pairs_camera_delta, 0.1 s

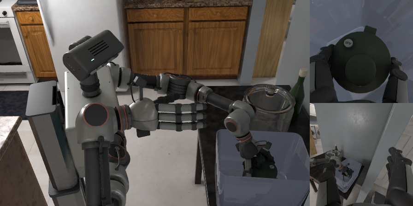R 78 7 779, 94 -17 29, 33 32 -89, 126, tips 0 -75 145, 23 74 147, 0 74 147, -23 74 147. L 420 274 1247, 45 87 21, -64 48 -60, 126, tips 0 81 142, 23 -70 146, 0 -74 145, -23 -68 146. Base. Camera 1123, -3 -79 -61

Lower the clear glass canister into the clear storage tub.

R: position x=+0 y=+0 z=+0 | L: position x=-1 y=+0 z=+0 rotation rx=+0.1 ry=+0.0 rz=+0.0 thumb thumb_x=+0 thumb_y=+9 thumb_z=-6 index index_x=+0 index_y=-14 index_z=-5 middle middle_x=+0 middle_y=-12 middle_z=-4 ring ring_x=+0 ring_y=-15 ring_z=-5 | base forward=+0 left=+0 turn_left=+0.0
